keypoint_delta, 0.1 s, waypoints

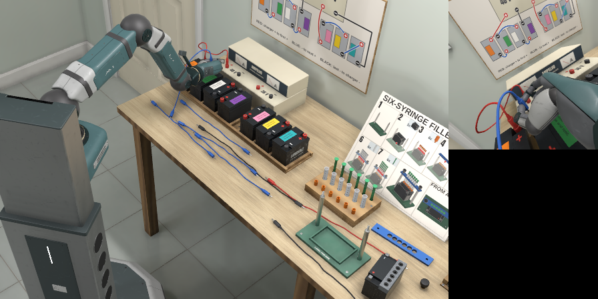R -26 1319 1912, -2 33 94, 100 -2 3, 1, tips 18 34 107, 19 56 107, 7 45 62. Base. Camera 2226, 1 68 73, 100 -2 0

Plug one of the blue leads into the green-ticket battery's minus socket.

R501509493506489505497492503t501506497i501492495m500500501 B500500500
